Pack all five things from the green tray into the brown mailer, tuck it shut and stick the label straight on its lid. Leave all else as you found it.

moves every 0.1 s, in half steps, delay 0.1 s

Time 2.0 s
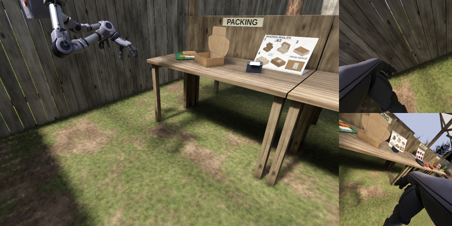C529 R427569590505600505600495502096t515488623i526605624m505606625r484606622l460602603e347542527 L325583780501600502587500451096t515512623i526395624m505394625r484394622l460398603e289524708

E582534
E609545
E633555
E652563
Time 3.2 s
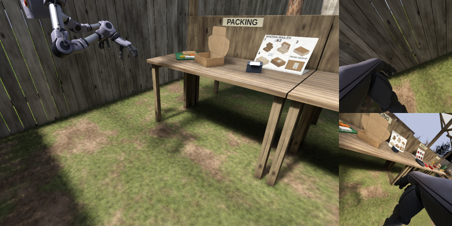C529 R427569590505600505600495502096t515488623i526605624m505606625r484606622l460602603e347542527 L325583780501600502587500451096t515512623i526395624m505394625r484394622l460398603e289524708

E541517
hold
hold
hold
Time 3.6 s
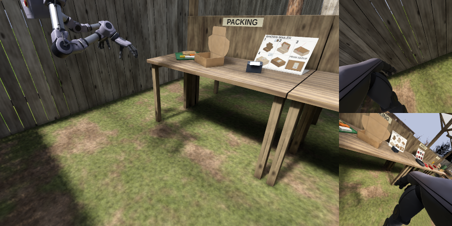C529 R427569590505600505600495502096t515488623i526605624m505606625r484606622l460602603e347542527 L325583780501600502587500451096t515512623i526395624m505394625r484394622l460398603e289524708

hold
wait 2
B500499498
B503490488
B507476471
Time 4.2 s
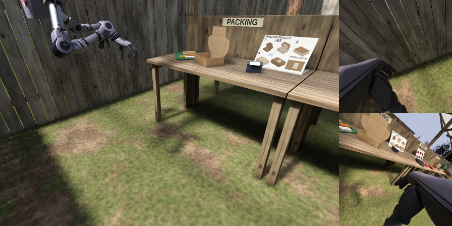C529 R427569588505600505600495500096t515488623i526605624m505606625r484606622l460602603e347542526 L327583780501600502586500450096t515512623i526395624m505394625r484394622l460398603e291524707

B511462453
B513453442
B513451440
B512457447
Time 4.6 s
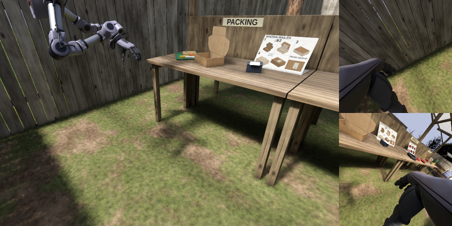C529 R440569557506600504599495485096t515488623i526605624m505606625r484606622l460602603e350542508 L371583761502600502578500437096t515512623i526395624m505394625r484394622l460398603e323524696

B509469461
B505484480
B503492488
B508486479
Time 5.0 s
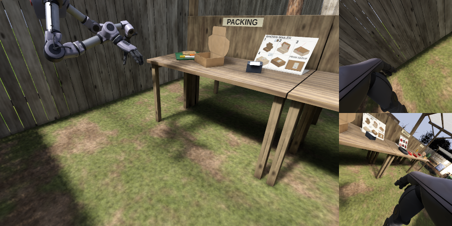C529 R444569540506600504597495477096t515488623i526605624m505606625r484606622l460602603e351542498 L392583749501600502572500431096t515512623i526395624m505394625r484394622l460398603e339524688

B516473462
B521461447
B523456441
B523458442
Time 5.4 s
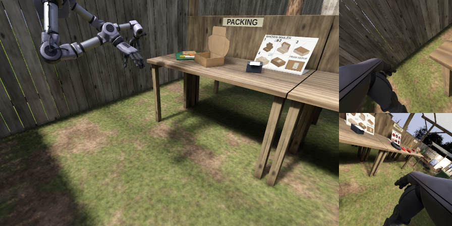C529 R450569513507600503593495463096t515488623i526605624m505606625r484606622l460602603e352542485 L429583727502600502562500421096t515512623i526395624m505394625r484394622l460398603e367524674

B519466453
B513477468
B506489485
B507492487
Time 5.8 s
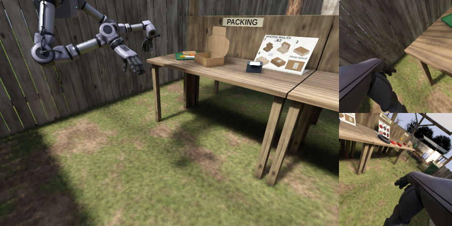C529 R453568492507600502589495454096t515488623i526605624m505606625r484606622l460602603e352542474 L454583708502600501553500415096t515512623i526395624m505394625r484394622l460398603e387524661

B516484473
B527473454
B533464442
B534463440
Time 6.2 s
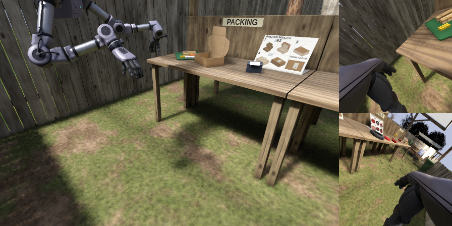C529 R455569472507600502583495444096t515488623i526605624m505606625r484606622l460602603e353542466 L481583686503600501543500410096t515512623i526395624m505394625r484394622l460398603e409524648

B530467447
B523476461
B512487480
B507494489
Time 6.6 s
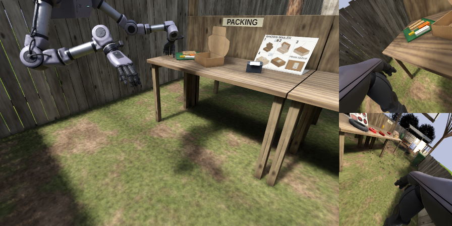C529 R455568450507600501575495434096t515488623i526605624m505606625r484606622l460602603e353542457 L507583659503600501532500405096t515512623i526395624m505394625r484394622l460398603e431524630

B513492480
B526484462
B536476447
B541473440
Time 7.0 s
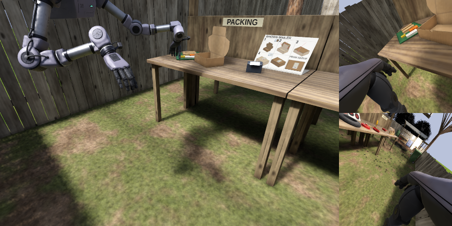C529 R454569436507600500568495427096t515488623i526605624m505606625r484606622l460602603e353542453 L526583639503600500522500402096t515512623i526395624m505394625r484394622l460398603e448525617

B540474442
B533478452
B521486468
B509494486
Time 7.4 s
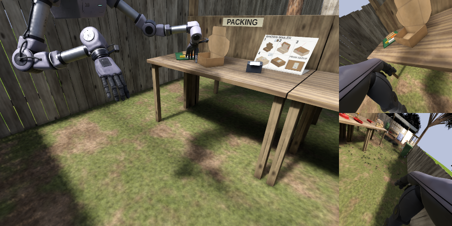C529 R451568414507600499557495418096t515488623i526605624m505606625r484606622l460602603e353542445 L552583605503600500508500400096t515512623i526395624m505394625r484394622l460398603e471524595

hold
hold
hold
hold
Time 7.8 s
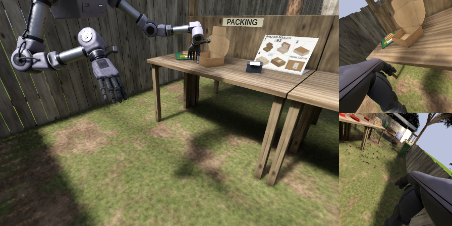C529 R450569414507600499557495418096t515488623i526605624m505606625r484606622l460602603e353542445 L551583605503600500508500400096t515512623i526395624m505394625r484394622l460398603e471524595

hold
hold
L501498501
L510494510504500496500
L523484525510500490500
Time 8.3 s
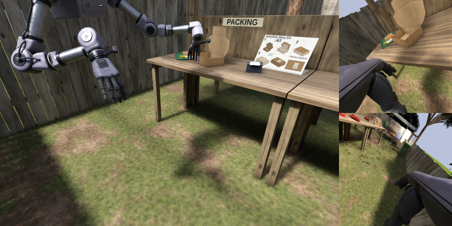C529 R450569414507600499557495418096t515488623i526605624m505606625r484606622l460602603e353542445 L552583606504600501508501400096t515512623i526395624m505394625r484394622l460398603e471524595

L537472542516500482500
L552456558522500474500
L563438573529500467500
L573420583536502463500
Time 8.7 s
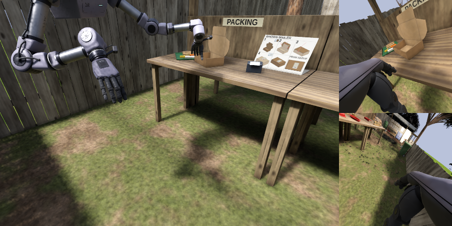C529 R450569414507600499557495418096t515488623i526605624m505606625r484606622l460602603e353542445 L564574618522596517509515402096t515512623i526395624m505394625r484394622l460398603e474521596

L579400590541506459500
L586376597545510455500
L586358594548514452500
L587336589554518452500
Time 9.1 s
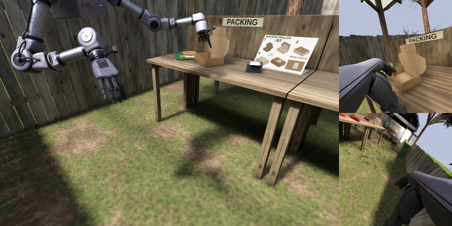C529 R450569414507600499557495418096t515488623i526605624m505606625r484606622l460602603e353542445 L583547639552575541512542410096t515512623i526395624m505394625r484394622l460398603e478514600

L580324579556524455500
L575312564558530459500
L564314550558534465500
L557318534557540473500
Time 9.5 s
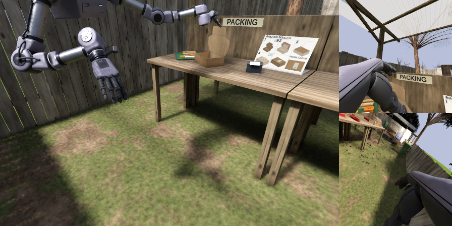C529 R450569414507600499557495418096t515488623i526605624m505606625r484606622l460602603e353542445 L600507653579536550512571431096t515512623i526395624m505394625r484394622l460398603e483504604

L550332521557542485500
L541354511552540497500
L534378507549540508500
L524406511543536520500
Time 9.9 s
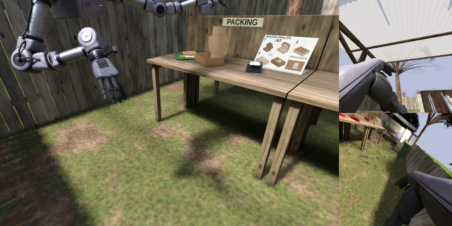C529 R450569414507600499557495418096t515488623i526605624m505606625r484606622l460602603e353542445 L611475656593516533498592461096t515512623i526395624m505394625r484394622l460398603e486492610

L515428516539530529500e505450528
L506452527533524538500e502448526
L496472537526516545500
L486488549518508546500
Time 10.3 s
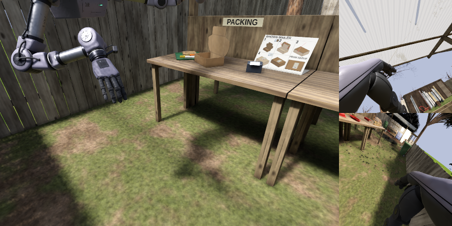C529 R450569414507600499557495418096t515488623i526605624m505606625r484606622l460602603e353542445 L612464660591534522468594488096t515512623i526395624m505394625r484394622l460398603e487481615

L476498559513502546500
L466504566509496547500
L457508568504490545500
L451510565503486541500
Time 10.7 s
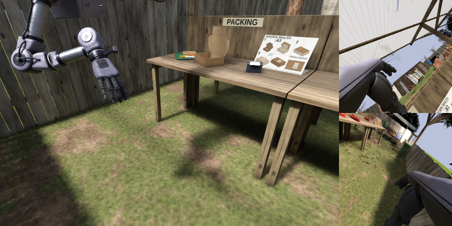C529 R450569414507600499557495418096t515488623i526605624m505606625r484606622l460602603e353542445 L605466674575561527439579493096t515512623i526395624m505394625r484394622l460398603e486472621

L449510562502484537500
L453506555499482531500
L456506547499484525500
L464504534499486520500
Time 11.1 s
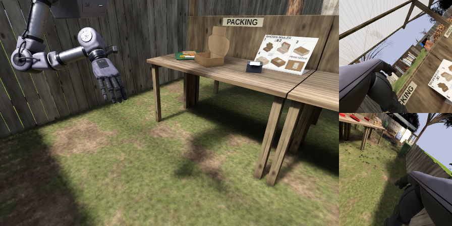C529 R450569414507600499557495418096t515488623i526605624m505606625r484606622l460602603e353542445 L594468687554576535423562485096t515512623i526395624m505394625r484394622l460398603e484467624

L472504526500490514500
L483500516497494508500
hold
hold
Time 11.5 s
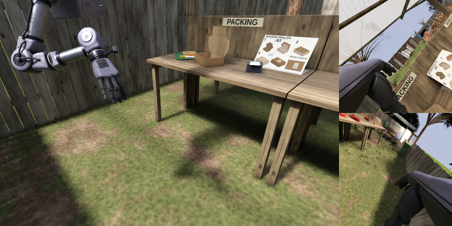C529 R450569414507600499557495418096t515488623i526605624m505606625r484606622l460602603e353542445 L590469691547580537420556480096t515512623i526395624m505394625r484394622l460398603e484465625

L501500499501500501500
hold
L500500500
R500504500 L500506500
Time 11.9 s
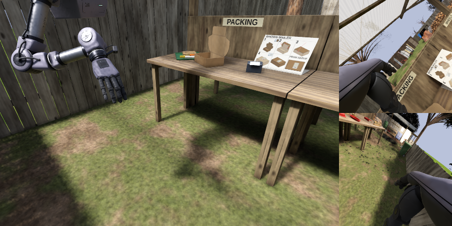C529 R450569414507600499557495418096t515488623i526605624m505606625r484606622l460602603e353542445 L590469691547580537419556481096t515512623i526395624m505394625r484394622l460398603e484464624

R500514500e500514500 L500514500e500520500
R500524500e500526497 L500524500e500530500
R500534500e500538497 L500536500e500540500
R500542500e499542501 L500542500e500546500
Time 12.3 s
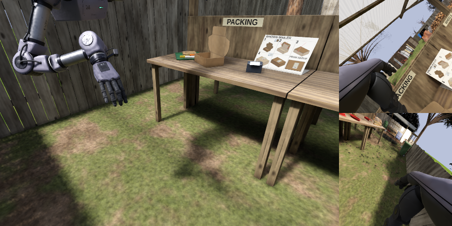C529 R450574414507600499557495418096t515488623i526605624m505606625r484606622l460602603e353547446 L590474691547580537419556481096t515512623i526395624m505394625r484394622l460398603e484470625

R500552500e498544507 L500552500e499556501
R500552500e498542507 L500550500e499554501
R500540500e499540501 L500540500e500542500
R500538500e499540499 L500538500e500540500
